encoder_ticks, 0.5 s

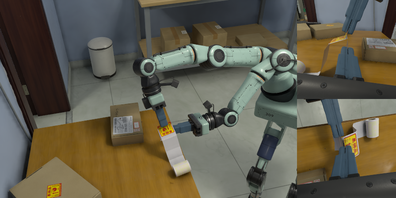R joints 30 50 23 22 -10 98 18, 473 -409 135, 10 38 -92, 65 68 35, 0. L joints -77 91 -54 75 -158 44 14, 443 -377 90, 76 -65 0, -64 -75 -17, 0. Torso joints 276. Camera 1183 48 875, -65 -47 -60, -55 83 -6
2385,2613,2305,2296,1930,3166,2258,0,1177,3082,1432,2896,247,2544,2210,0,276

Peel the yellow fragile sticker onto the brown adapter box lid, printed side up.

2385,2614,2305,2295,1930,3167,2259,0,1178,3084,1432,2896,248,2547,2210,0,276
